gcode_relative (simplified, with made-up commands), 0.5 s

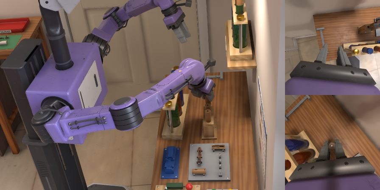R 552 140 143, 18 43 -89, 92 -39 0, 21. L 426 404 252, 41 -9 -91, -21 -98 0, 34. Base. Camera 794 -1325 1288, -26 76 -60, 96 23 -13

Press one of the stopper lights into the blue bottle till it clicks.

T1 G91 G1 X-0.1 Y-0.3 Z53.3 A0.0 B0.0 C0.0 S0.1
